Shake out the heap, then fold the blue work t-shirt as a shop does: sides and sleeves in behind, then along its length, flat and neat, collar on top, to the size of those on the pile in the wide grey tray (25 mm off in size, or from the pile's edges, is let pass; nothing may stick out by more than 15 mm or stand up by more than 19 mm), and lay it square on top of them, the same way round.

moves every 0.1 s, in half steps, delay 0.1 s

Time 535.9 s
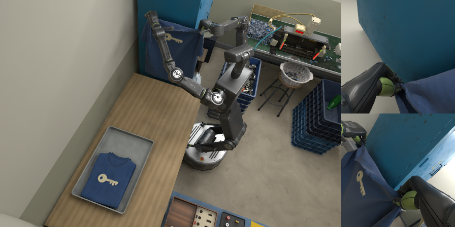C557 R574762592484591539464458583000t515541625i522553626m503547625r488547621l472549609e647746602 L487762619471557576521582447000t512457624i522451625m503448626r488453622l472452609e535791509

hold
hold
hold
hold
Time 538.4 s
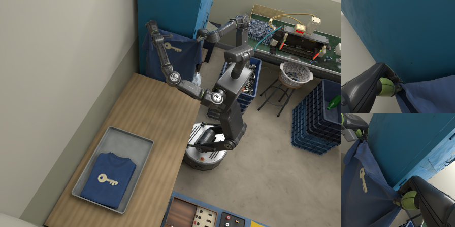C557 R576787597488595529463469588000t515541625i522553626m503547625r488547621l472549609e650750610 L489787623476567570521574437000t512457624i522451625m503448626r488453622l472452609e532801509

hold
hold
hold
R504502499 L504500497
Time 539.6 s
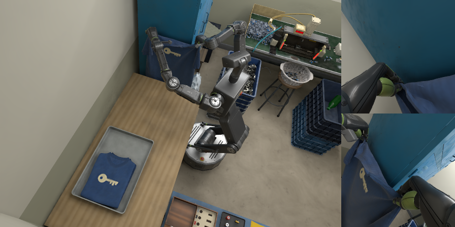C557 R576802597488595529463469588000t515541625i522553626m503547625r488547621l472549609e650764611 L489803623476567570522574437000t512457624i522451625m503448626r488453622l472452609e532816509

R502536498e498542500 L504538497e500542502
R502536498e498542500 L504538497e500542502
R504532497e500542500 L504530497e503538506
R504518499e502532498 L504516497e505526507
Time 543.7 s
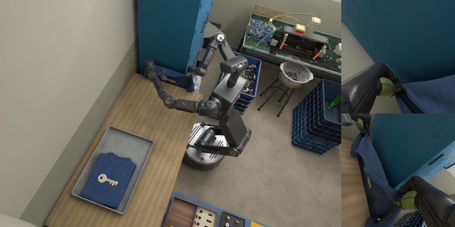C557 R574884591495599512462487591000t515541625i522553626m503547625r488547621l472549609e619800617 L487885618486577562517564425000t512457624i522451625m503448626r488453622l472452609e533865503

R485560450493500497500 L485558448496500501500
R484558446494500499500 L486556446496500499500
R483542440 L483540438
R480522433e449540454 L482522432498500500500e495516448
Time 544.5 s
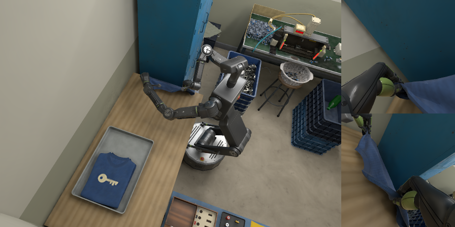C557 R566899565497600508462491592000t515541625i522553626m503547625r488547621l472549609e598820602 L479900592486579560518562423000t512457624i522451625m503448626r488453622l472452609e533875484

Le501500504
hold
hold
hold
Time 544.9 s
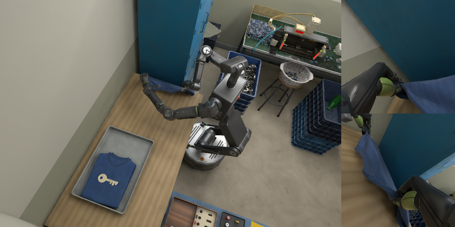C557 R566899566496600508462491592000t515541625i522553626m503547625r488547621l472549609e598820603 L479899592486579560517562423000t512457624i522451625m503448626r488453622l472452609e533875485

hold
L504498501
L505498503
hold
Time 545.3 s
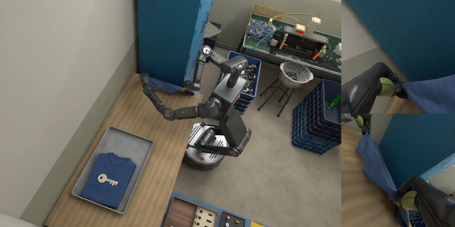C557 R566899565496600508462491592000t515541625i522553626m503547625r488547621l472549609e598820603 L479900592486579560518562423000t512457624i522451625m503448626r488453622l472452609e533875485

hold
hold
B500501500
B498506500
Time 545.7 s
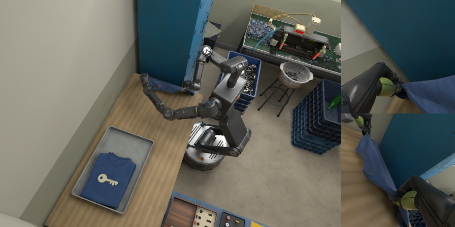C557 R566899565496600508462491592000t515541625i522553626m503547625r488547621l472549609e598820603 L479900592486579560518562423000t512457624i522451625m503448626r488453622l472452609e533875485

B496514500
B493522500
B490530500
B488537500
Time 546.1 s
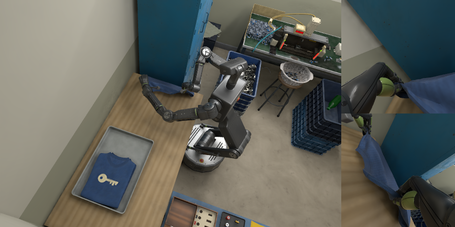C557 R563899557496600508462491592000t515541625i522553626m503547625r488547621l472549609e595820594 L477900584486579560518561423000t512457624i522451625m503448626r488453622l472452609e530875476

B486544500
B484549500
B483553500
R502498498 B482557500
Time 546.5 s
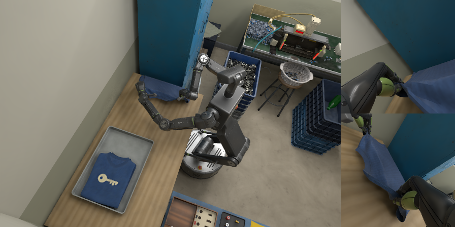C557 R557899536496600508462491592000t515541625i522553626m503547625r488547621l472549609e589820573 L470900563486579560518562423000t512457624i522451625m503448626r488453622l472452609e524875455

B481560500
B481560500
B480562500
B480562500
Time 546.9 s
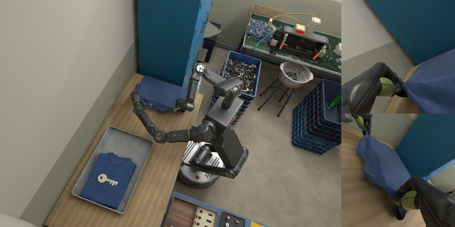C557 R548899509496600508462491592000t515541625i522553626m503547625r488547621l472549609e581820546 L462900536486579560518562423000t512457624i522451625m503448626r488453622l472452609e516875429

B481559500
B483555500
B484552500
B485548500
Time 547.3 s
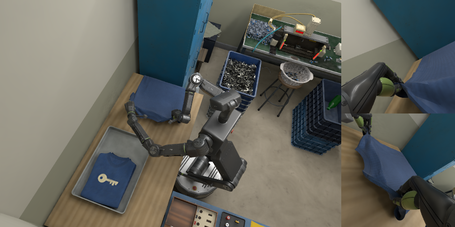C557 R540899485496600508462491592000t515541625i522553626m503547625r488547621l472549609e573820522 L454900511487579560518562423000t512457624i522451625m503448626r488453622l472452609e508875404

B486542500
B489535500
B491528500
B494520500
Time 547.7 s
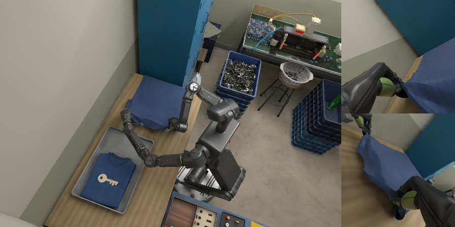C557 R535899468496600508462491592000t515541625i522553626m503547625r488547621l472549609e568820506 L449900495486579560518562423000t512457624i522451625m503448626r488453622l472452609e503875388

B496512500
hold
hold
B500500500
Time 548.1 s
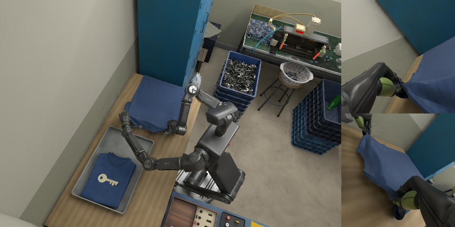C557 R535899466496600508462491592000t515541625i522553626m503547625r488547621l472549609e567820503 L448900493486579560518562423000t512457624i522451625m503448626r488453622l472452609e502875385

hold
hold
hold
hold
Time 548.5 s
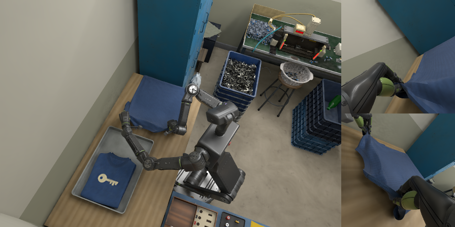C557 R534899465496600508462491592000t515541625i522553626m503547625r488547621l472549609e567820502 L448900492486579560518562423000t512457624i522451625m503448626r488453622l472452609e502875385

hold
hold
hold
hold
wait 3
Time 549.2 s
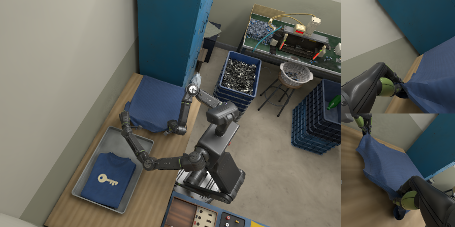C557 R534899465496600508462491592000t515541625i522553626m503547625r488547621l472549609e567820502 L448900492486579560518562423000t512457624i522451625m503448626r488453622l472452609e502875385

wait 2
R501510492e494522501 L501508492
R497524484e488546500 L499522484
R497530482e485560497 L497528482
R497528482e487562494 L495526483
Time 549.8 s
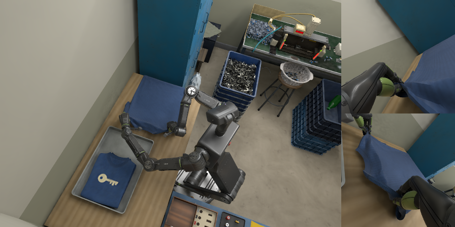C557 R534904463496600508462491592000t515541625i522553626m503547625r488547621l472549609e565828502 L447904489486579560518562423000t512457624i522451625m503448626r488453622l472452609e503878384

R497528482e488558492 L497526482
R497528482e493556495 L499526482
R499524486e495546495 L499522486
R500520490e497538496 L500524490e503508504
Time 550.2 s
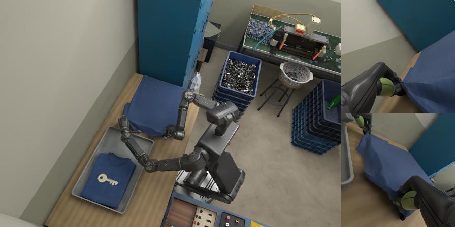C557 R533910459497600508462491592000t515541625i522553626m503547625r488547621l472549609e563840501 L446911486487579560518561423000t512457624i522451625m503448626r488453622l472452609e505882383

R499514494e499528496 L499514494e508506509
R501520494e499532496 L501520494
R501518494e499528494 L501518494
R501516494e501530496 L501518494
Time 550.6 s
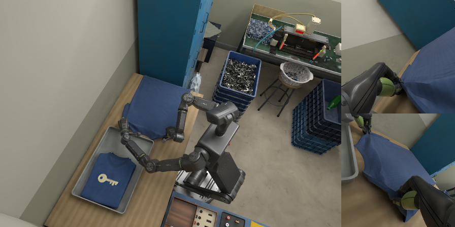C557 R532914458496600508462491592000t515541625i522553626m503547625r488547621l472549609e563846500 L446915484486579560517562423000t512457624i522451625m503448626r488453622l472452609e506883384

R501510496 L501510496
hold
hold
hold
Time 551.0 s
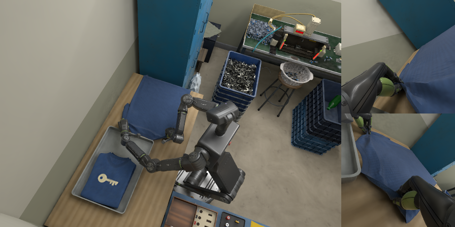C557 R532916457496600508462491592000t515541625i522553626m503547625r488547621l472549609e563848499 L446916484487579560518562423000t512457624i522451625m503448626r488453622l472452609e507884384

hold
hold
hold
hold
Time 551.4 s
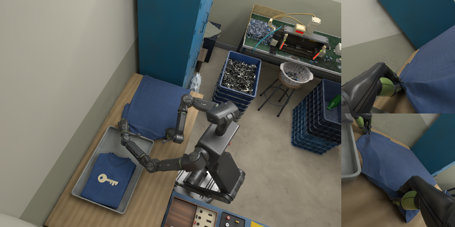C557 R532916457496600508462491592000t515541625i522553626m503547625r488547621l472549609e563848499 L445916484486579560518562423000t512457624i522451625m503448626r488453622l472452609e507884384

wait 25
R505474505e506510513 L505472505
R506448511e510502523 L506446511
R509438515e508480523 L506434513
R509438515e502452514 L506434513
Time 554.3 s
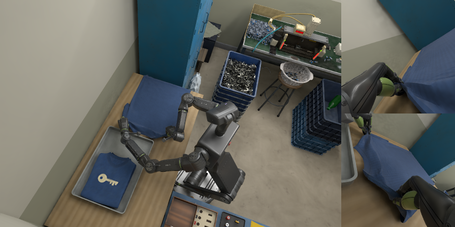C557 R532907459496600508462491592000t515541625i522553626m503547625r488547621l472549609e564847503 L446908486486579560518562423000t512457624i522451625m503448626r488453622l472452609e504880382

R506440513e502446514 L506438513
R506440513e506444513 L508436513e494478503
R508438523e513436518 L510432523e485462507
R514438530e520430523 L514440530
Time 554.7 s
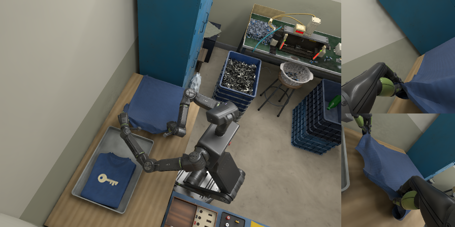C557 R534895462496600508461491592000t515541625i522553626m503547625r488547621l472549609e566835507 L447895489487579560518561423000t512457624i522451625m503448626r488453622l472452609e501873382

R514432532e526418520 L512430532
R514434532e534410518 L516434532
R512434532e541406515 L516434532
R514436532e547408512 L514432532
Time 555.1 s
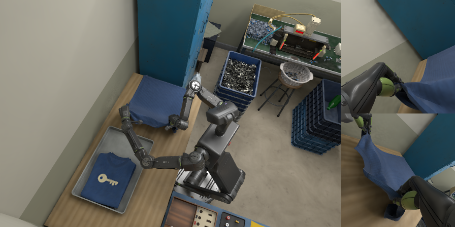C557 R536881469496600508462491592000t515541625i522553626m503547625r488547621l472549609e573815511 L449881496486579560518561423000t512457624i522451625m503448626r488453622l472452609e497864385

R514434532e552412509 L514432534
R514438532e554422507 L514438530
R507462519e533454502 L509462519
R503486508 L505484507
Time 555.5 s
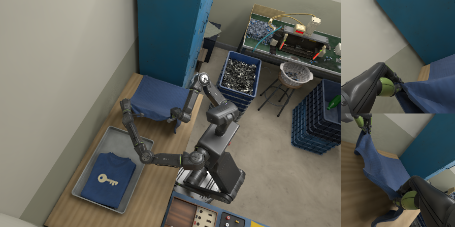C557 R538869476496600508462491592000t515541625i522553626m503547625r488547621l472549609e583800512 L451869502486579560518561423000t512457624i522451625m503448626r488453622l472452609e496857390

R502498500
hold
hold
hold
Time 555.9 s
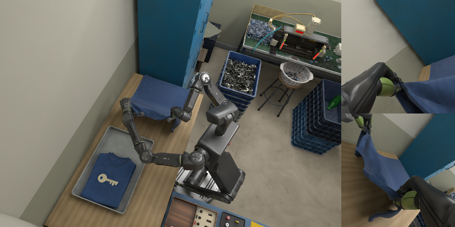C557 R538869475496600508462491592000t515541625i522553626m503547625r488547621l472549609e583799512 L451869502487579560518561423000t512457624i522451625m503448626r488453622l472452609e496857390

L506496499
R504498501
L504496499
hold
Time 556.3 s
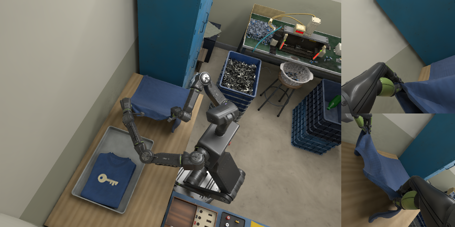C557 R538869476496600508462491592000t515541625i522553626m503547625r488547621l472549609e584799512 L451869502486579560518562423000t512457624i522451625m503448626r488453622l472452609e496857389

hold
hold
hold
hold
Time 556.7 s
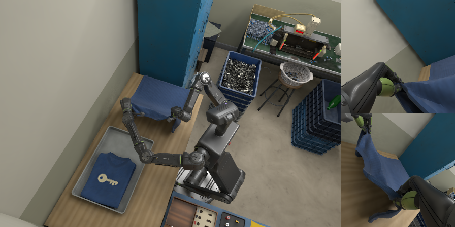C557 R538869476496600508462491592000t515541625i522553626m503547625r488547621l472549609e584799512 L451869502486579560518562423000t512457624i522451625m503448626r488453622l472452609e496857389

hold
hold
hold
hold
